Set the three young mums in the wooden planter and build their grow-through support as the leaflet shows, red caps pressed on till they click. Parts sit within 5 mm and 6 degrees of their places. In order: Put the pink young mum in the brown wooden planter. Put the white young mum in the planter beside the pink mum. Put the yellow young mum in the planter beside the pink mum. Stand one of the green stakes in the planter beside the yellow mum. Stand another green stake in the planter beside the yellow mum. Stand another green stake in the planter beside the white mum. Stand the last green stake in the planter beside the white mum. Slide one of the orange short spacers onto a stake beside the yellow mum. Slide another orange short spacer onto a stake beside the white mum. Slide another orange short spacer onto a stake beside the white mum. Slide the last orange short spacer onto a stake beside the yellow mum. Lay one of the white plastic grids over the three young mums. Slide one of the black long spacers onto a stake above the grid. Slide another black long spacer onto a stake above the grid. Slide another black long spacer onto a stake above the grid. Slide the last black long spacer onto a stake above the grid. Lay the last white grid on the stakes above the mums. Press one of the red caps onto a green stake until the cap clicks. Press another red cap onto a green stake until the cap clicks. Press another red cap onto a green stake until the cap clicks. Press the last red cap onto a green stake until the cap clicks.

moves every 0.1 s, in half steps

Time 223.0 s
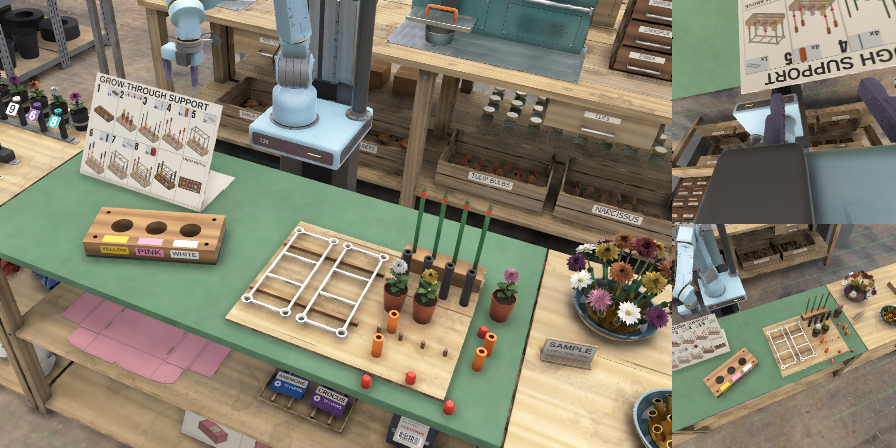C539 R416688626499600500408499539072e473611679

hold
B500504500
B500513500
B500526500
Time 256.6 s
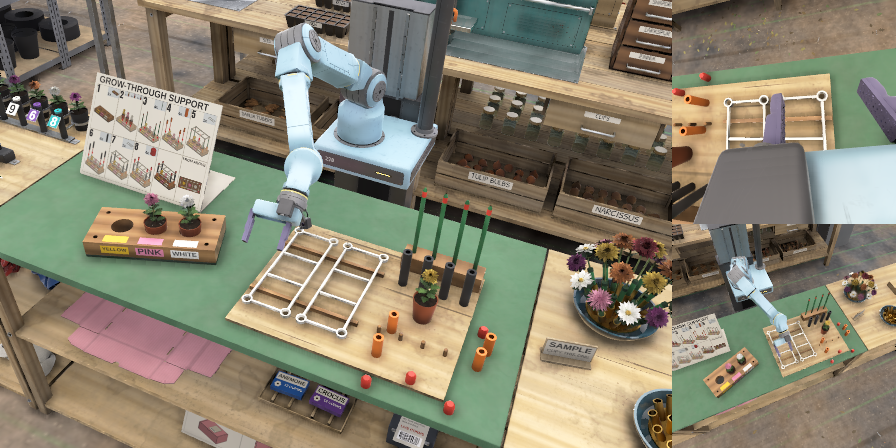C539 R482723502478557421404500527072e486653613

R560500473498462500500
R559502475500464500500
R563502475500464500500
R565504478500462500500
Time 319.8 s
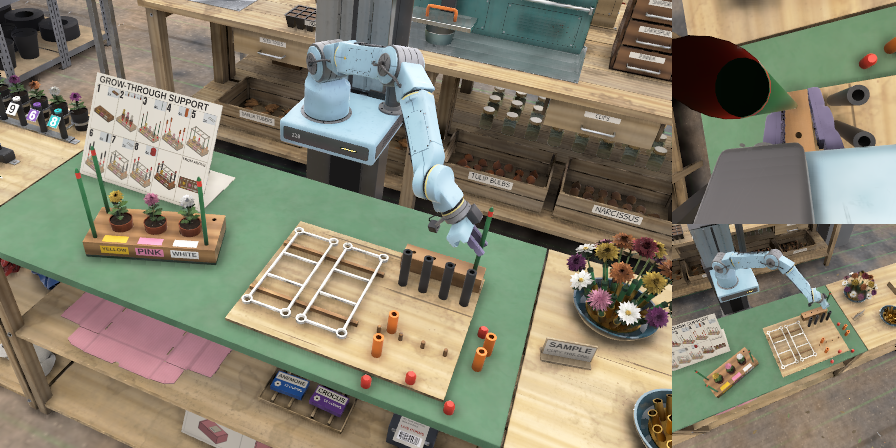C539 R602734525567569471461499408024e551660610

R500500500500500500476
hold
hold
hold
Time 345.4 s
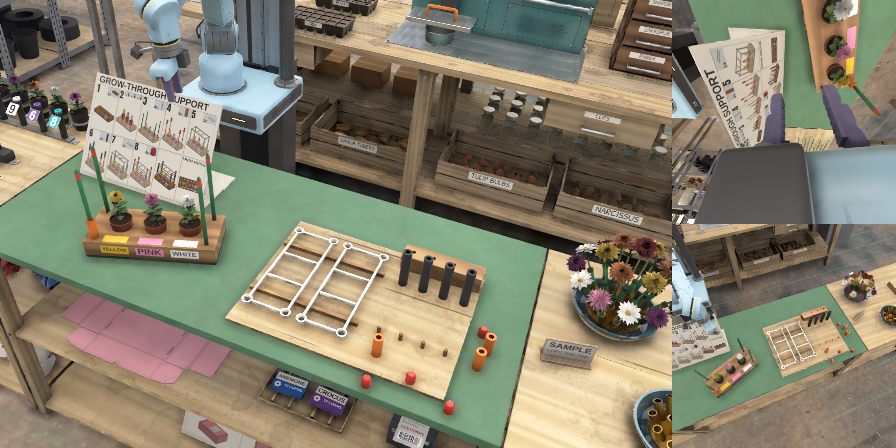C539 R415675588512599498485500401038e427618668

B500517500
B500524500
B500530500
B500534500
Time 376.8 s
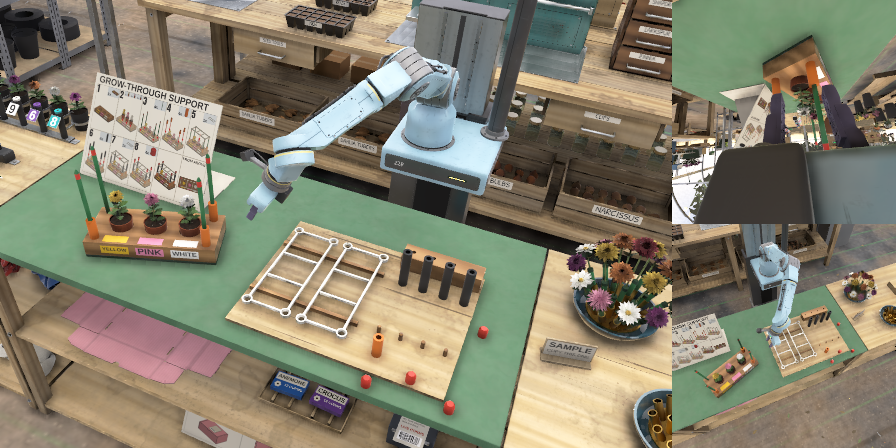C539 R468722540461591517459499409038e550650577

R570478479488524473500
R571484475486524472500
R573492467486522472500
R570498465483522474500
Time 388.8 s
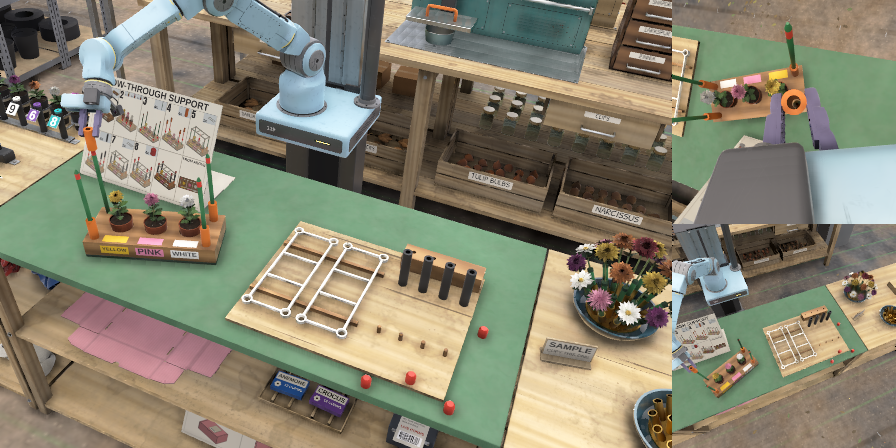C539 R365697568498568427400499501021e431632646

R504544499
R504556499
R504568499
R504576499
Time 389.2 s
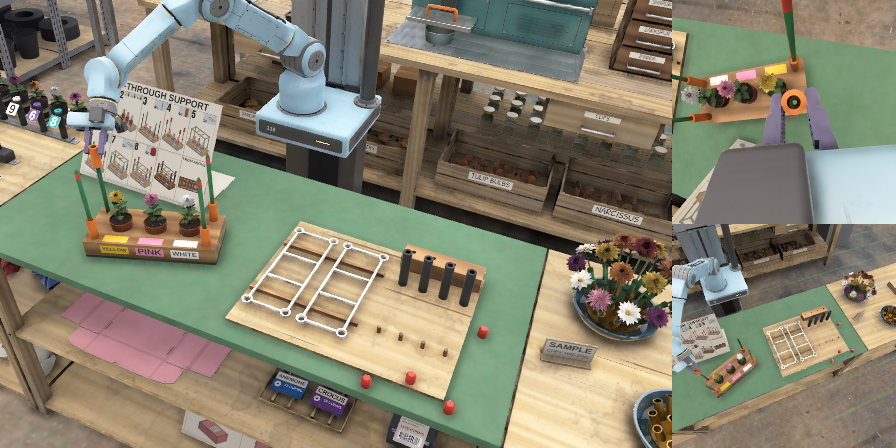C539 R367710568499568427400500501021e428636645

R502582500
R500586500e477542483
R500586500
R502584498
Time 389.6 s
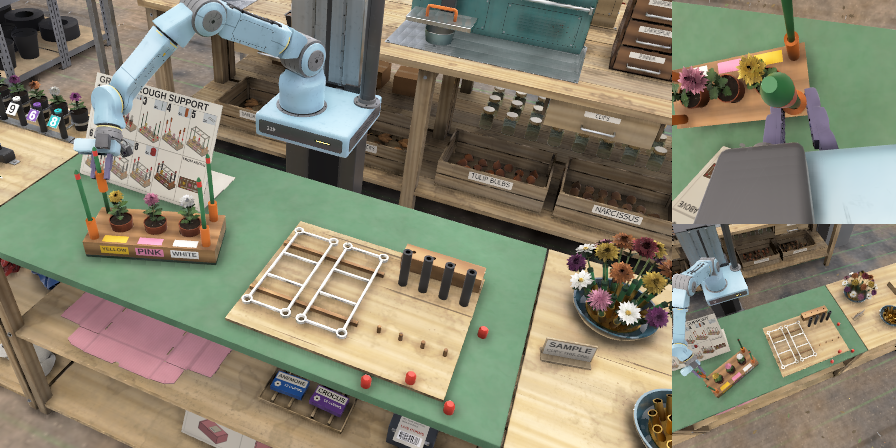C539 R367729568499568427400500501021e423644642

R500582500
R498570500
R500554500
R500536502
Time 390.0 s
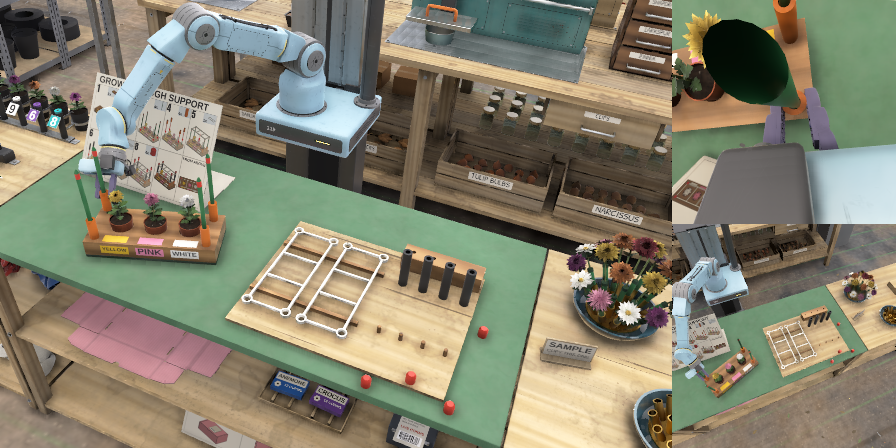C539 R367743568499568427400499501021e418653640

R500524500500500500510
hold
hold
hold
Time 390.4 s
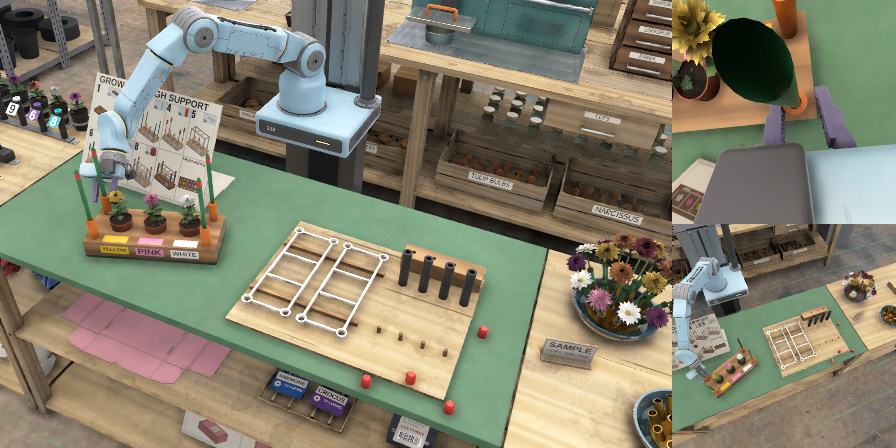C539 R367745568499568427400499501031e417656640

hold
hold
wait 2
R502500500
hold
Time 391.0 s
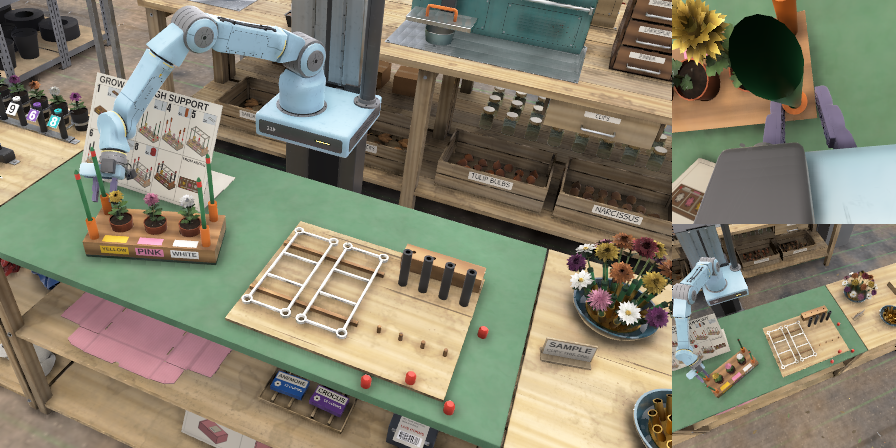C539 R367745568499568427400499501031e417655640

hold
hold
R505492507
R508480520
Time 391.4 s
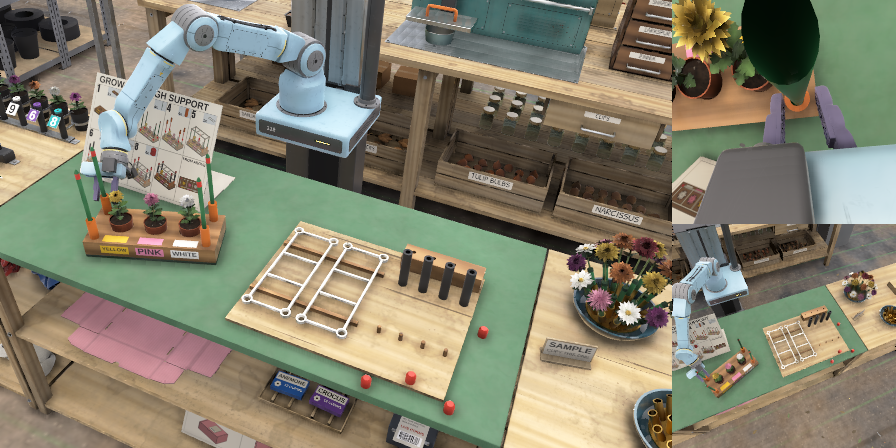C539 R368744569499568427400499501031e418654640

R508460539
R508444553502498500489
R521428560504492501500
R538420558506486499500
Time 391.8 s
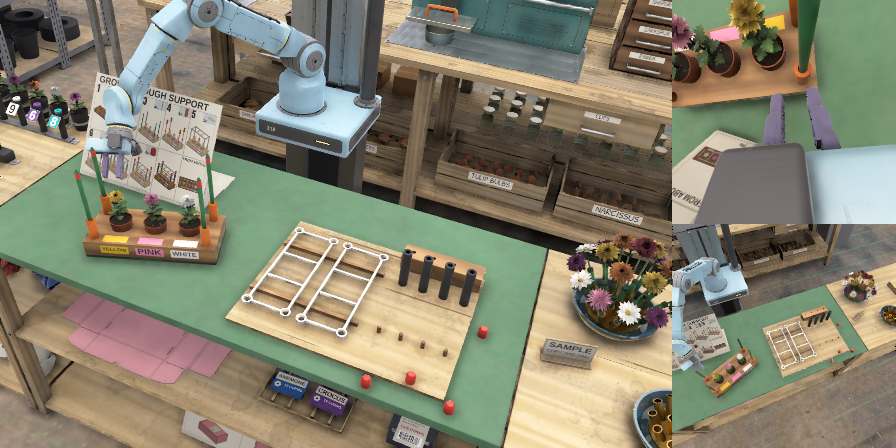C539 R371731580501570428400499498020e421641648

R552418551510482500500
R562420545512478501500e558426526
R574424535514474501500
R584430529514474501500
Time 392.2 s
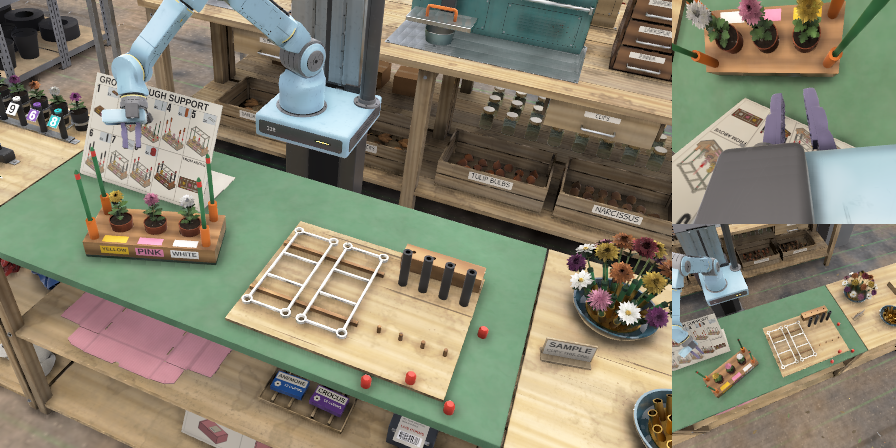C539 R385713589511576436402499481020e432625654

R592438521514474501500
R598450512514474503500
R605462499514474503500
R610474492512474503500
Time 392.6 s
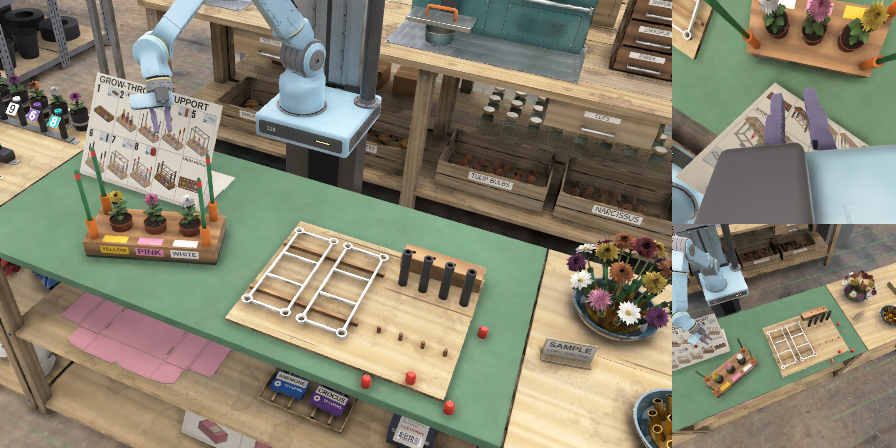C539 R407703591520582446407499464020e447613659

R611486482511474505500
R610496478513474505500
R609504474513474505500
R607508471511474507500e552494479
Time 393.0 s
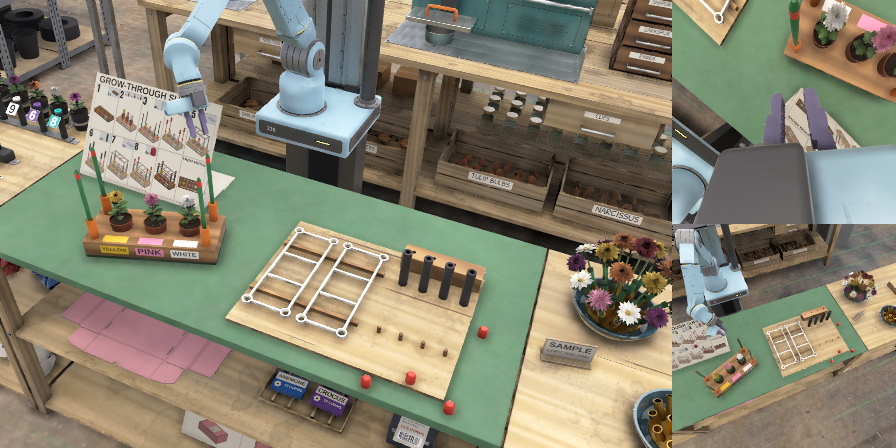C539 R431703586526587458416500446020e458609658

R604514466511476507500
R601520464510476509500
R597526461510476509500
R595530460510476509500
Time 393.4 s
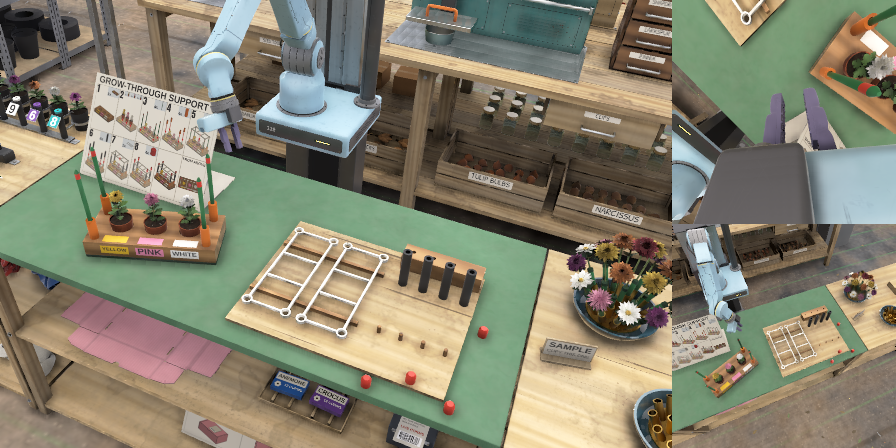C539 R453707578527591470427500432020e468610651

R594536456510476510500
R591540453510476510500
R585546450510476510500e549538439
R576552448508476510500e549546437
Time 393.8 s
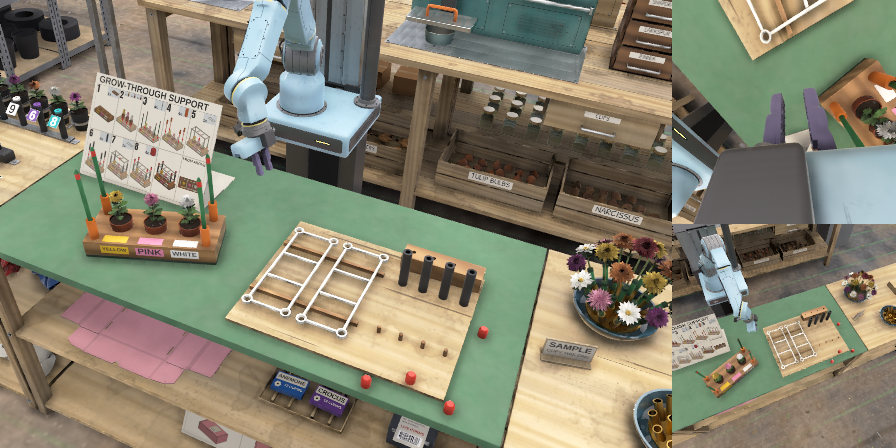C539 R472717567524595482441500419020e477617640

R568560444508476512500
R554568443508478512500
R542576440506478512500
R531582437504480509500
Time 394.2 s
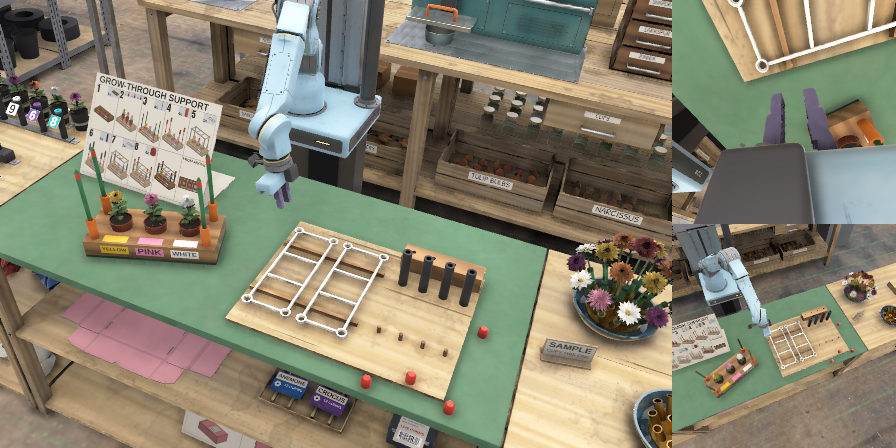C539 R483732554518598491456500410020e486631625

R518582440503484507500
R508574448501492504500
R502554464500496502500
R501534476
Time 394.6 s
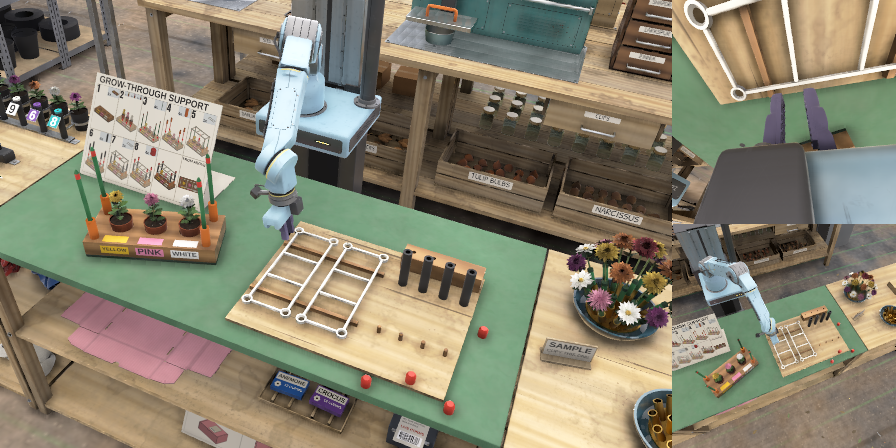C539 R485746544516598494462500408020e488647614

R499514487
hold
hold
hold
hold
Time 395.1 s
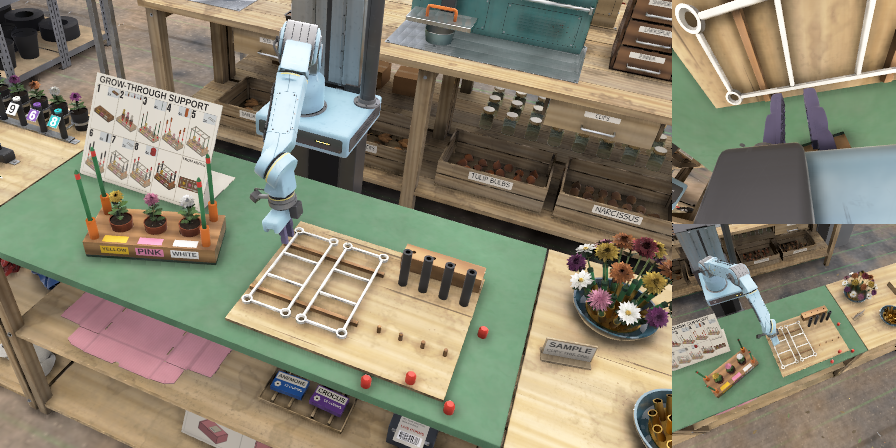C539 R485748543516598493461500408020e487650613

R502510498
R505522497500502502500
R507538495
R510550494500502502500
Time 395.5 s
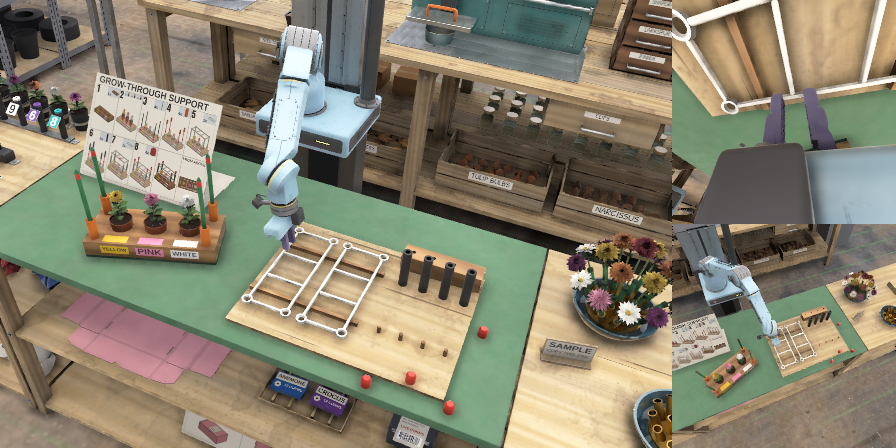C539 R486754542515599493460499408020e488653611

R508552494e512536484
R507544495
R503530495
R499518494
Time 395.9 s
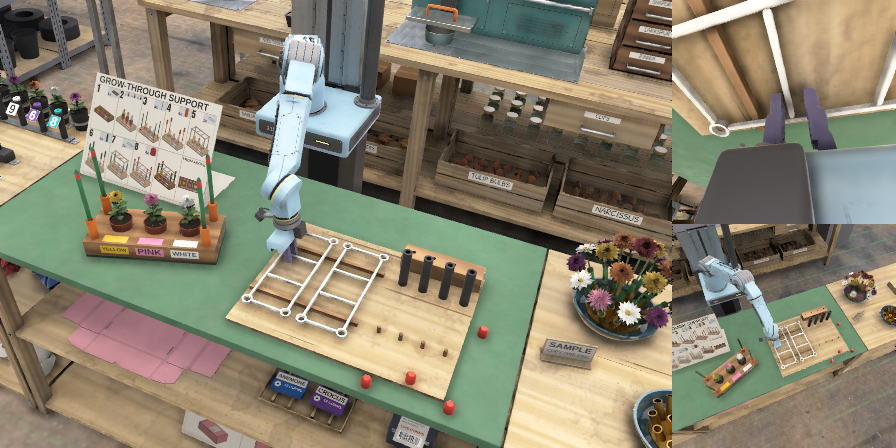C539 R487762541515599492460499408020e490660608

R498508498
R500502500
R500500500
R500500500500500500480
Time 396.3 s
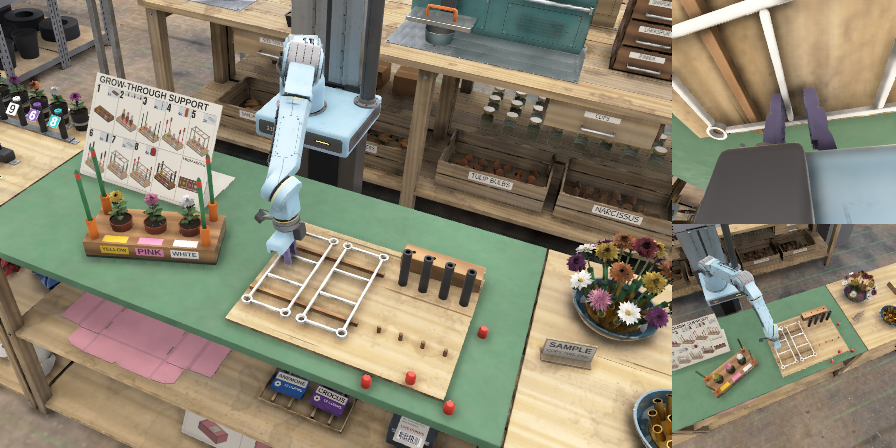C539 R487763541515599492460499408020e490661608

hold
hold
hold
hold
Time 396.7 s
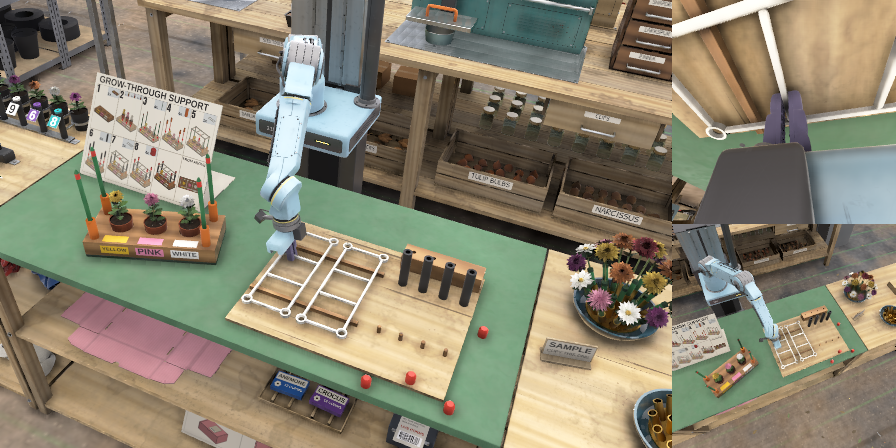C539 R487763541515599492460499408005e490661608

hold
R500498500
R500492500
R500484500
